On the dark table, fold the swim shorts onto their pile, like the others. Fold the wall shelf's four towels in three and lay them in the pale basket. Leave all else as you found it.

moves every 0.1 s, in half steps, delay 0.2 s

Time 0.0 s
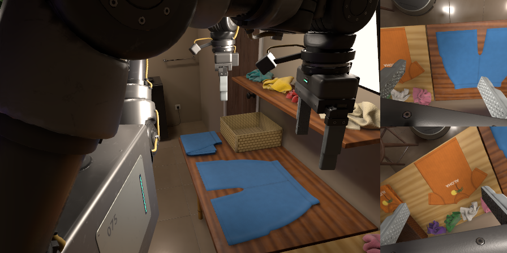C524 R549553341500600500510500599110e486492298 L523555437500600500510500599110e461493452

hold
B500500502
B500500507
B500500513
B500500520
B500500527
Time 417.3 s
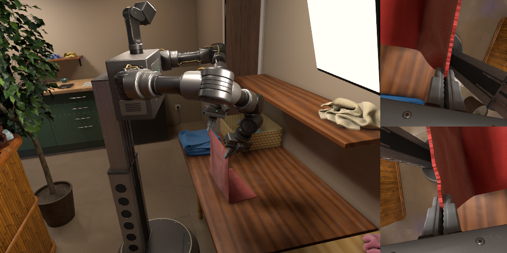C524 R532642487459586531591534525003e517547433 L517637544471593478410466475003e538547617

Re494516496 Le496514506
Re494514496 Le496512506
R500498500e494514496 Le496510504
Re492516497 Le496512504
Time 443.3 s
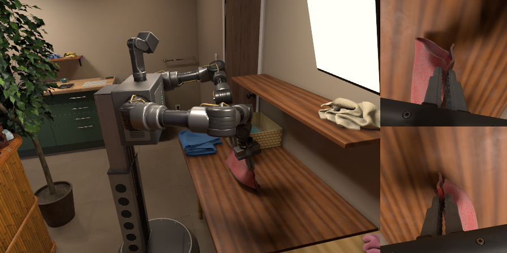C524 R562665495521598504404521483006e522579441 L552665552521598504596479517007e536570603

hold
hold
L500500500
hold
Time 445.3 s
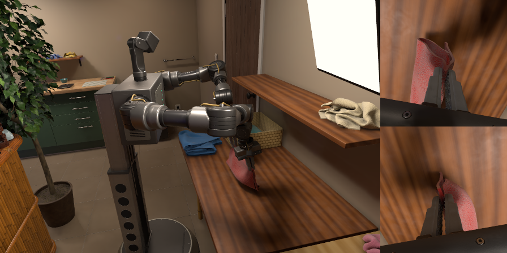C524 R562665495521598504404521483006e522579441 L552665552521598504596479517007e536570603

R494530501 L495530498
R491540500500500504500 L493540499500500504500
R490538498500500504500 L491540500500500504500
R487538497498500505500 L486538498498500505500
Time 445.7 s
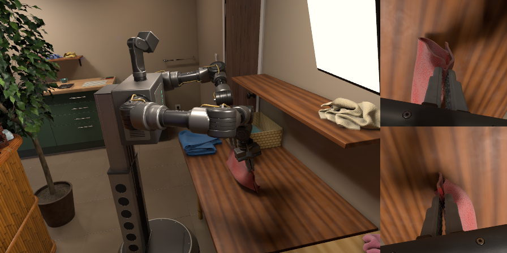C524 R562668495520598503404520483006e522581441 L552668551519598503597480517007e536572603

R485536496499500507500 L483536497498502505500
R480536496497500508500 L481534498497502508500
R478534495497500508500 L479534497498500510500
R476534496498500510500 L476534496498500510500
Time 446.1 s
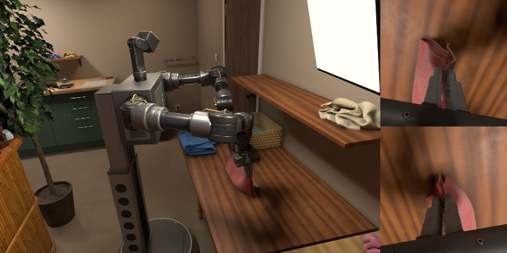C524 R560676494516599503403516482006e523586442 L549676551516599503597484517007e537578602

R474532497498500510500 L475532495498500510500
R473532495498500510500 L473532495498500510500
R473532495498500510500 L473532495498500510500
R476534496498500510500 L473534495498500510500e499524494
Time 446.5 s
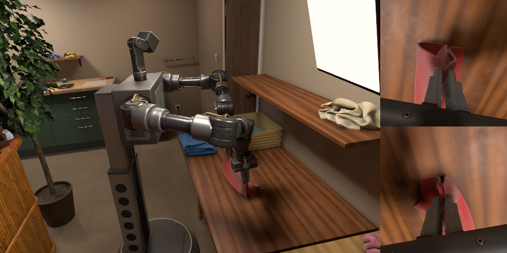C524 R555683493509600501402510482006e523590443 L545682550509600501598491517007e537584602

R476532496498500510500 L476532496498500510500
R475532495498500510500 L476532496498500510500
R475532495498500510500 L475532495497500513500
R473532495499500512500 L473532495497500513500
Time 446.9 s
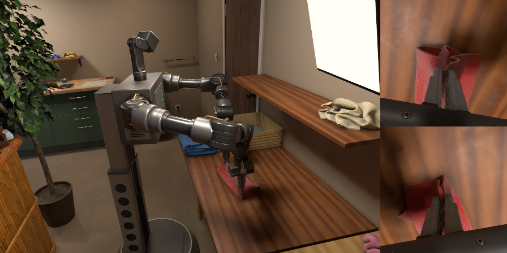C524 R550689493503600500402503482006e523594444 L540689549503600500598497517007e537589602

R473532495499500512500 L473532495497500513500
R473530495497500513500 L471532496499500512500
R473528495496500511500 L473528495498500510500
R483518497499500507500 L481518498
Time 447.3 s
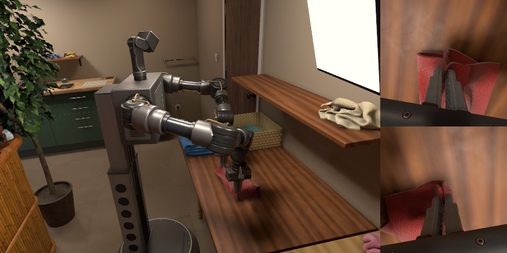C524 R545696492495600499402495482006e523599445 L535696548495600499598506517007e536595602

L493506499499500503500
hold
L500500500
hold
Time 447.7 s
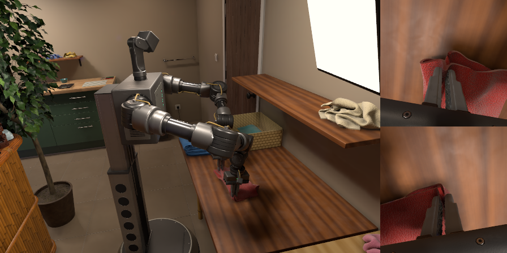C524 R541700491490599498402490482006e523601446 L531699548490600498598510517007e536599601

R500500500500500500515 L500500500500500500514
R498498501
hold
hold
R502494499500500500510 L501494502500500500510
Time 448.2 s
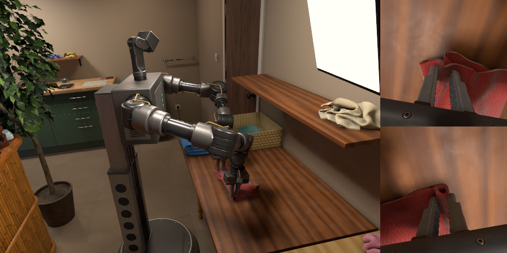C524 R541700491490599499402490482021e523601446 L531699548490599498598510517021e536599601

R504484500499500498500 L504484503
R510466502499498498506 L508466503500498500506
R518448505 L513448505499498498500
R527446505501498497504 L520446508501498497503e506454508
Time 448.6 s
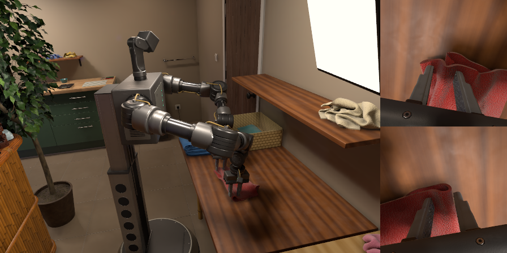C524 R541698491490600498402490482031e523600445 L531698548490599498598510517031e536598602

R531462505501498497500e510462511 L525462510501498497500
R536482505e513464522 L529480510501498497500
R546494506501498497500e518474531 L539496512501496497500
R555504508501496497500 L547504514
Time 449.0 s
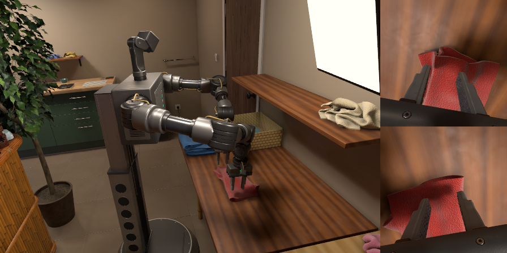C524 R546689492492600498402492481041e524594446 L535689549492600498598509519040e537590604

R563510511501496497500 L557512516501496497500
R571520512501496497500 L565520519
R580528514500498496500 L571528521500498496500
R566526512 L557526516
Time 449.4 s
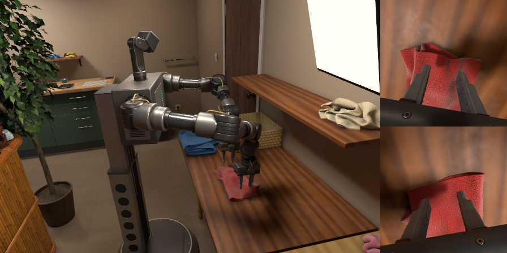C524 R557689493493600499403493478041e527591453 L544689552493600499598507521040e537590605

R537514506 L531516509
R510504502 L510504502
hold
hold
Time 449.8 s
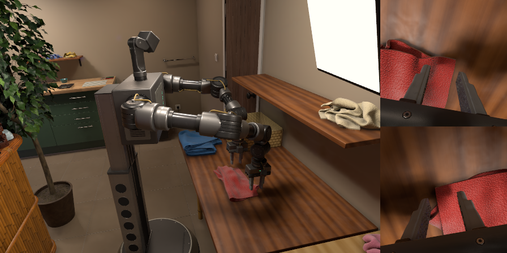C524 R569694495495600499403494478041e530595464 L555694555494600498597506522040e537593604

L500500500500498500500
L501500502
hold
R500500500
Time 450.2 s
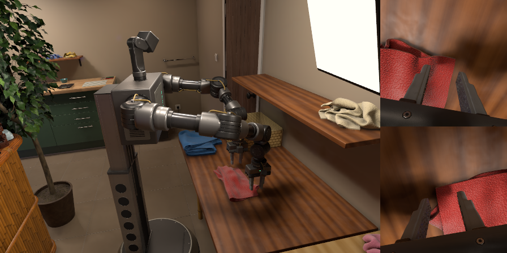C524 R569694495495600499403495478041e530595464 L555694555495600499597505522040e537593604

hold
hold
hold
R502514499 L501514502
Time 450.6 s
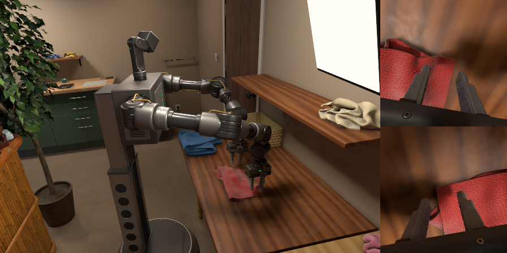C524 R569694495495600499403495478041e530595464 L555694555495600498597505523040e537593604

R502528499 L504528503500502500500
R501538497 L504538503
R501538497500502500500 L505538502
R502536499 L504536503500502500500
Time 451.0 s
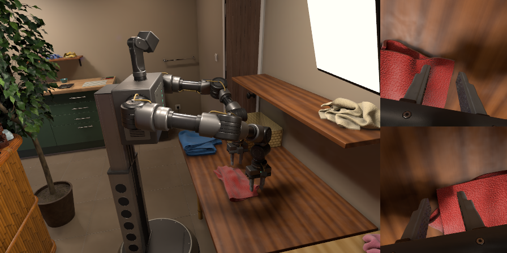C524 R569696495495600499403495478041e530597465 L555696555495600499597505522040e537595604

R500532500 L502534504
R499522498 L501522502
hold
hold
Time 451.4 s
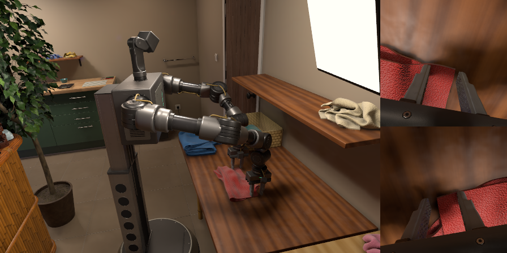C524 R569704495495600499402495478041e530602467 L556704556494600499598506521040e536600602

hold
R499508498500500500495 L498508501502500499494
R496508497500500500489 L496506500502500499490
R494508496 L496506500e499494498
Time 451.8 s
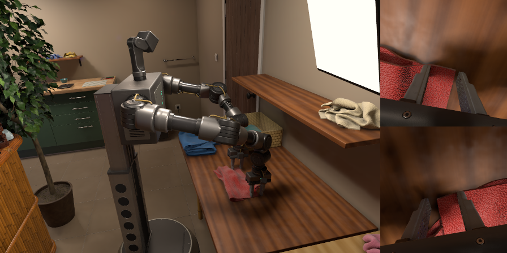C524 R570704495495600499402495479041e530602467 L556704556494600498598506521040e536601602

R492508497499500498488 L497508499501500497493
R495508498 L496508500
R496508497500500500492 L496508500501500497495
R495508498500500500500 L496508500
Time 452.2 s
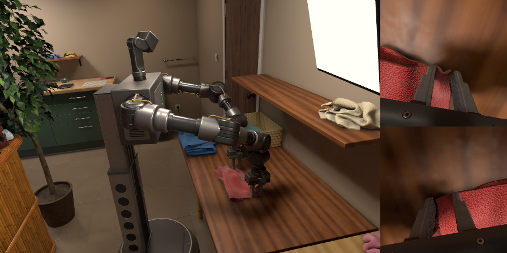C524 R568704494495600499402495479026e529602466 L555704555494600498598506521024e536600602

R495510498500500500493 L496508500502500499495
R495508498 L495508498
R495508498500500500495 L496508500500500500495
R492508497 L493508499
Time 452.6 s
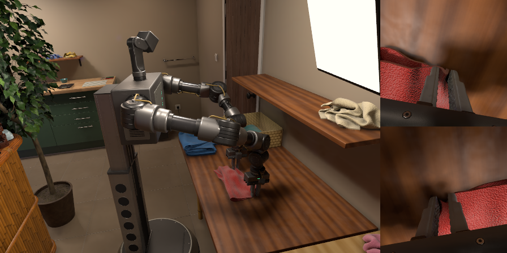C524 R567704494495600499402495479015e529602465 L554704555495600498598505521015e536600602

R495510498500500500497 L496510500500500500497
R493510499 L493510499
R495510498
L496510500
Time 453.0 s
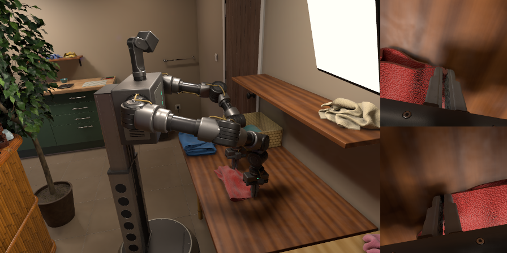C524 R566704494495600499402495479004e529602463 L553704555495600498598506521006e536600603

hold
L496510500502500499490
hold
hold
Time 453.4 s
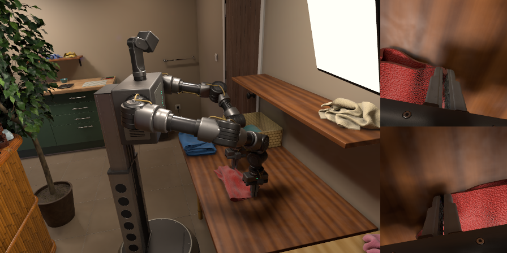C524 R566704494495600499402495479004e529602463 L553704555495600498598505521006e536600603

hold
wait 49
R492496497 L493496499
R490480498e501478488 L488480499
R490468498 L488470499
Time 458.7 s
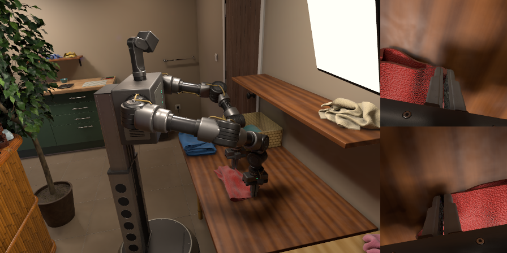C524 R566704494495600499402495479004e529602462 L553704555496600498598504521004e536600602

R490462498 L491462500
R490462498 L491462500
R491464500 L491464500
R496478500 L496478500
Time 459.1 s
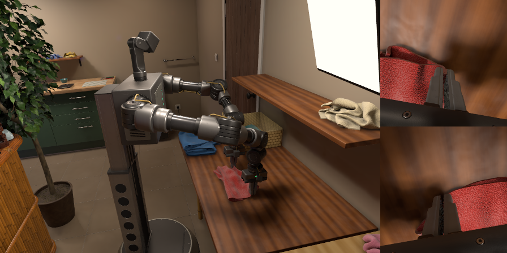C524 R564699493495600499402495479004e529597459 L551699554496600499598505521004e537596604

hold
L500500500
hold
hold
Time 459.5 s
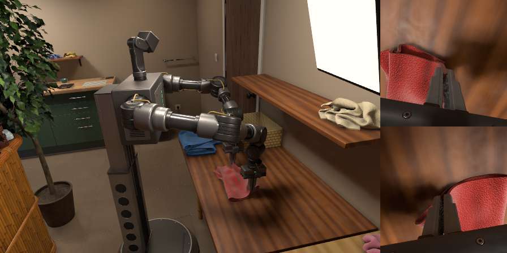C524 R563694493495600499402495479004e528594457 L549694555495600499598505521004e537593606

hold
hold
R497500499
hold
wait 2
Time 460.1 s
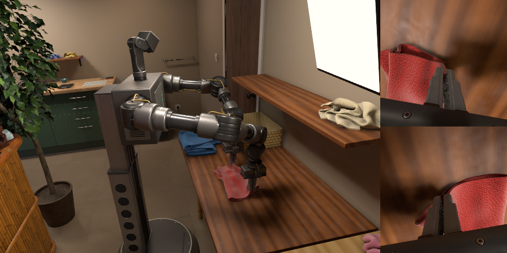C524 R563694493495600499402495479004e528594457 L550694554495600499598505521004e537593605

R500496500 L500496500
R500488500e500486500 L500488500e499484498
R500474500e500472500 L500474500e499470498
R498460501e500460500 L500460500e500458500
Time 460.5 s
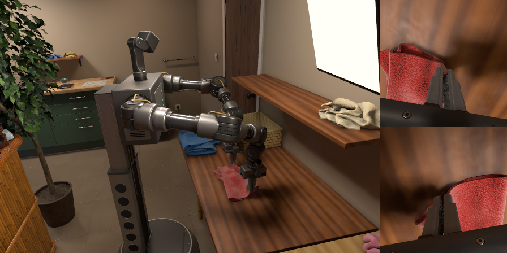C524 R563693493495600499402495479004e528594457 L550693554495600499598505521004e537593605

R498450501e499454498 L498448501e501454502
R498446501e499450498 L498444501e501450502
R500446500e499448498 L500448500e500450500
R500452500e500452500 L500454500e500452500
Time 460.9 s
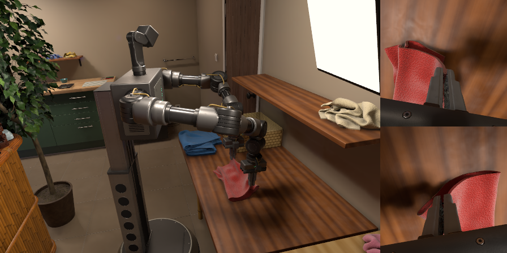C524 R563685493495600499402495479004e528587457 L550685554496600499598505521004e537585605

R500458500e500458500 L500458500e500458500
R500462500e500462500 L498462501e500460500
R501462502e500462500 L498464501e499464498
R500460500e500460500 L500460500e500460500
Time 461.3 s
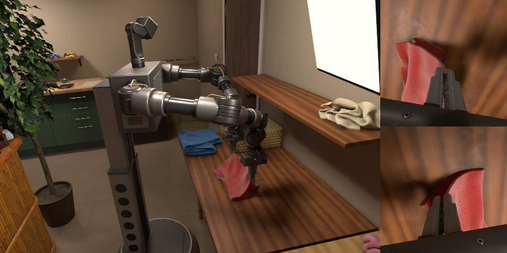C524 R563676493495600499402495479004e528577457 L550675554495600499598505521004e537576606

R500462500e500462500 L500462500e500462500
R500464500e500464500 L500464500e500466500
R500464500e500464500 L498464501e500466500
R500464500e500462500 L500462500e499464498
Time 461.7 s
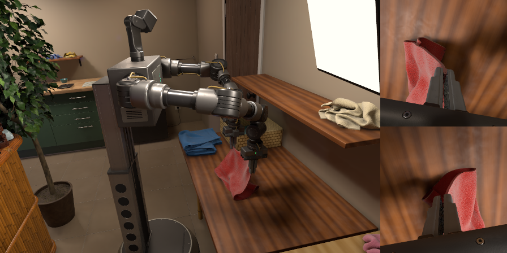C524 R563668493495600499402495479004e528570457 L550668555495600499598505521004e537568606

R500460500e500458500 L500460500e499460498
R498462501e500460500 L500462500e499460498
R498470501e500468500 L498470501e499468498
R500484500e499482503 Le499480498
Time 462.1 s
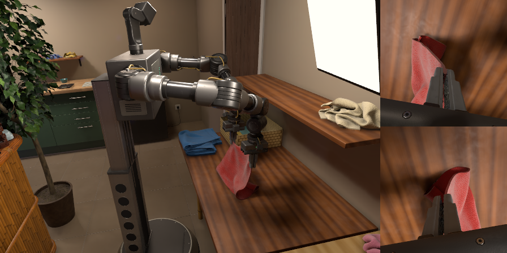C524 R563660493495600499402495479004e528562457 L550660554495600499598505521004e537560606

hold
hold
hold
hold
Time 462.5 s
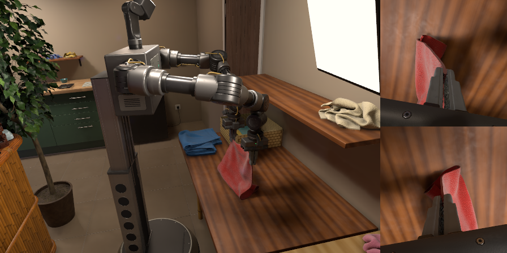C524 R563657493495600499402495479004e528558457 L549658555495600499598505521004e537556605

hold
hold
L500498500
hold
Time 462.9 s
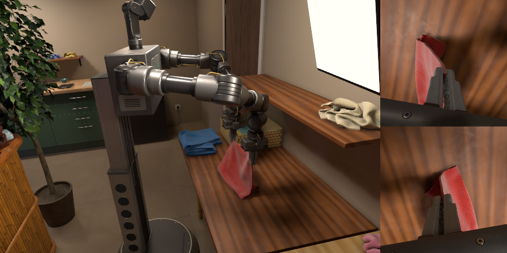C524 R563657493495600499402495479004e528558457 L549657555495600499598505521004e537556605

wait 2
R498476501499500498500 L500476500
R500454500501502497500 L501454502
R503440501 L501440502501502497500
R501440502501502497500 L501440502
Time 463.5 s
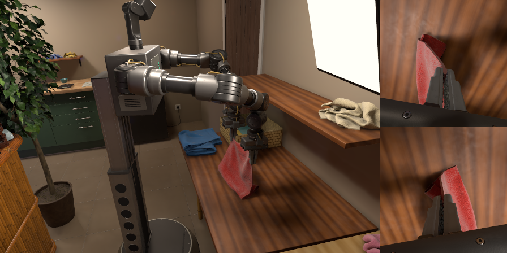C524 R563655493495600499402495479004e528557457 L550655554496600499598505521004e537555605

R501440502 L504440503
R504442500501500497500 L506442504501500497500
R504442500501500497500e496456491 L508442503
R504442500501502497500e496446496 L508442503501502497500
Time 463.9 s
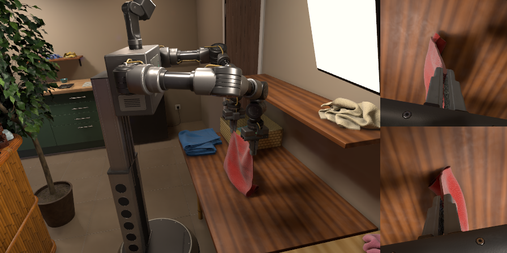C524 R563643494497600499402497480004e528549454 L550643555497600499598503520004e538547608

R504442500e496444502 L508442503
R505442502499502498500e496454500 L508444503
R505442502e495460498 L508442503501500497500
R507444501e494458501 L509444505
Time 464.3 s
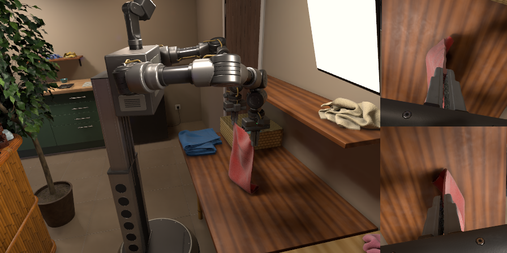C524 R564632494499600500402499481004e527540452 L552631555499600500598501519004e537539609

R507444501500500500500e494454505 L510444502
R510444502e492448511 L513444503500502500500e492456502
R513444503e493452512 L513444505e488446499
R513444505500502500500e495460512 L516446505500502500500e484442495
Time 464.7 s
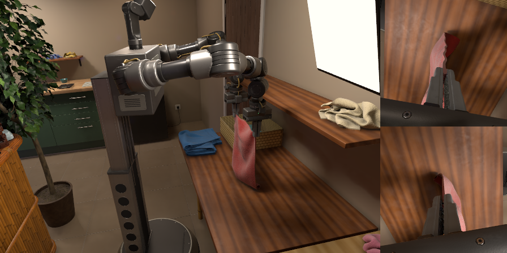C524 R566620494500600500402500481004e526531453 L554620556500600500598500519004e536531610

R516444505e494464514 L518444505
R518444505e494460519 L520444504
R521446503e492454524 L521446505
R521446503500502500500e493456526 L523446506500502500500
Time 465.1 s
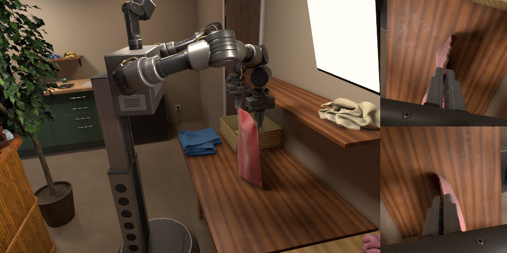C524 R569609494500600500402500482004e524523455 L557609557500600500598500518004e533520610

R522446505 L523446506
R520450504 L522450505e484464490
R514468502 L515466504e487470491
R506486499
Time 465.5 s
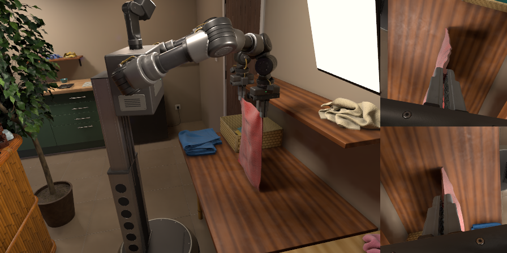C524 R573598495500600500402500483004e523515461 L562598558500600500598500518004e531514609

hold
hold
hold
L500500500
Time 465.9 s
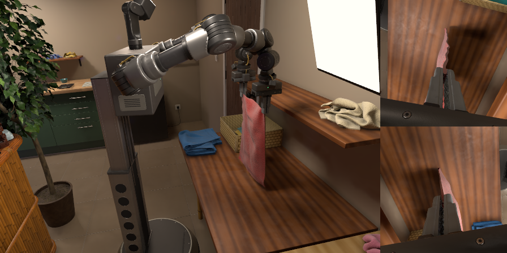C524 R574595495500600500401500483004e523512463 L563595558500600500598500518004e529510608

hold
hold
hold
hold
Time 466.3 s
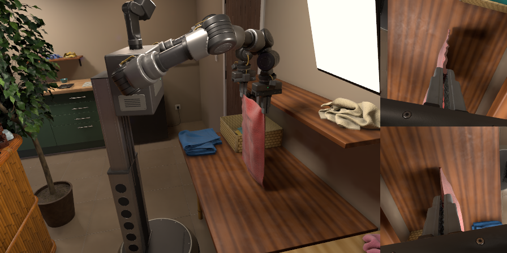C524 R574596495500600500401500483004e523512463 L563595558500600500598500517004e529510608

hold
hold
hold
hold
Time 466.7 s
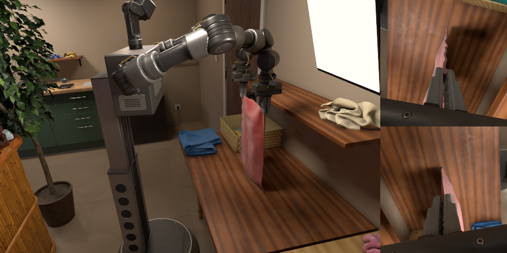C524 R574596495500600500401500483004e523512463 L563596558500600500598500517004e529510608

hold
hold
hold
hold
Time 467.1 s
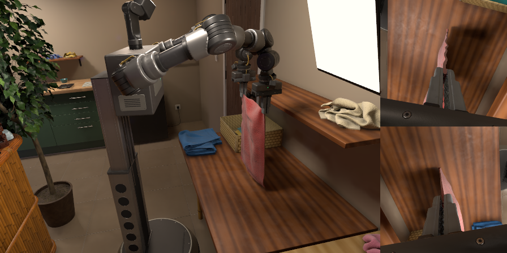C524 R574596495500600500401500483004e523512463 L563596558500600500598500518004e529510608

hold
hold
hold
hold
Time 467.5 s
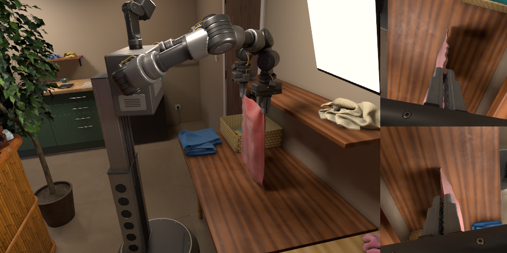C524 R574596495500600500401500483004e523512463 L563596558500600500598500518004e529510608

hold
hold
hold
hold
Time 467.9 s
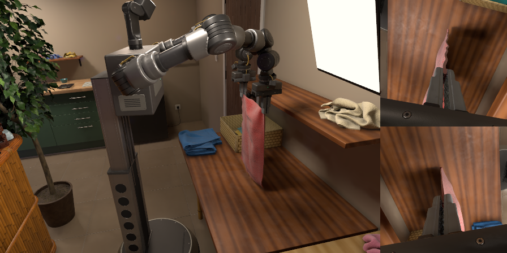C524 R574596495500600500401500483004e523512463 L563596558500600500598500518004e529510608

hold
hold
hold
hold
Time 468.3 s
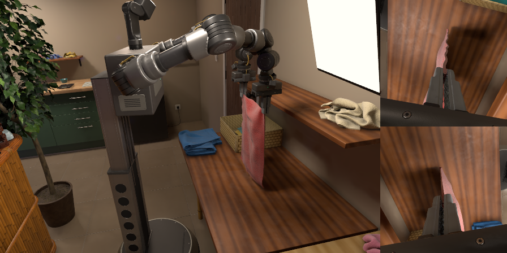C524 R574596495500600500401500483004e523512463 L563596558500600500598500518004e529510608

hold
hold
hold
hold
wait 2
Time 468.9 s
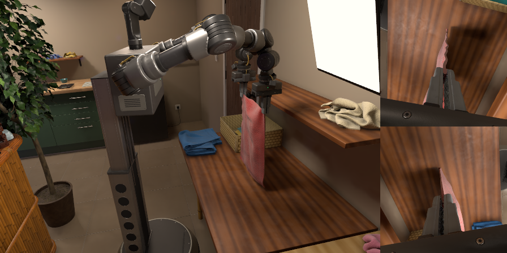C524 R574596495500600500401500483004e523512463 L563596558500600500598500518004e529510608

hold
hold
hold
hold
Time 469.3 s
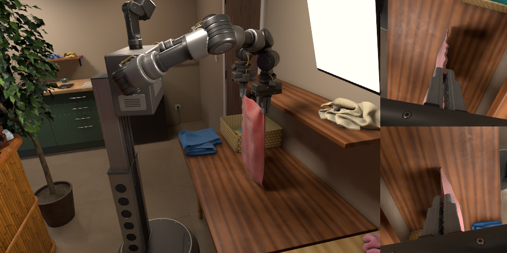C524 R574596495500600500401500483004e523512463 L563596558500600500598500518004e529510608

hold
R497500499 L496504502
R494500496 L492510502
R489500496 L489516501
R486500498 L486518498
R480510496500500504500 L481522498500500504500
